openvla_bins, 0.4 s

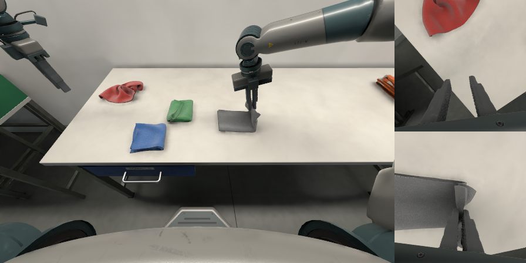R 242 -111 582, 33 59 74, 94 -18 -28, 8. L -543 -180 528, 0 61 79, 87 39 -30, 39. Base. Head 0 52. Camera 1288, 0 -61 -79

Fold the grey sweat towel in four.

93 129 132 127 156 107 10 128 128 128 128 128 128 77 128 128 128 128 128
